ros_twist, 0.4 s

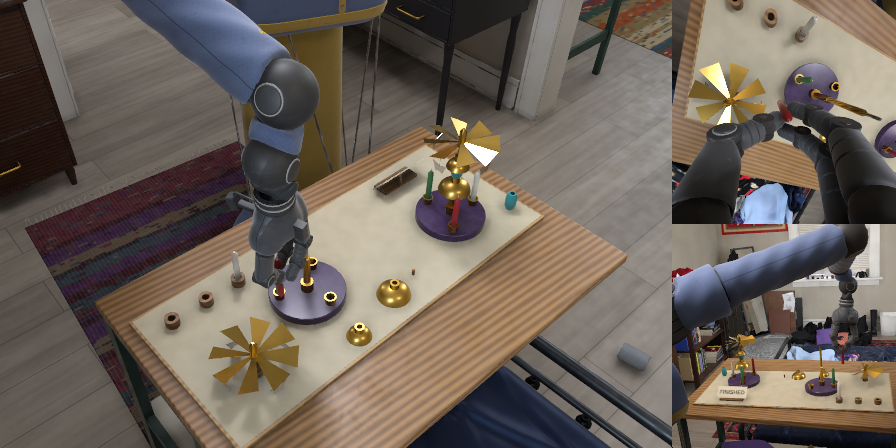R 874 -293 981, -15 5 -99, -65 75 14, 0, tips 0 -10 175, 15 13 178, -15 1 174. Base. Camera 1609 -455 1800, -68 24 -69, 33 95 0

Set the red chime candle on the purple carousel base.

twist: {linear: {x: -0.025, y: 0.198, z: -0.043}, angular: {x: 0.02, y: 0.01, z: 0.63}}
gripper: {position: 0.000}
thumb: {thumb_x: 0.000, thumb_y: 0.000, thumb_z: 0.000}
index: {index_x: 0.000, index_y: 0.000, index_z: 0.000}
middle: {middle_x: 0.000, middle_y: 0.000, middle_z: 0.000}
cmd_vel: {linear: {x: 0.000, y: 0.000}, angular: {z: -0.002}}
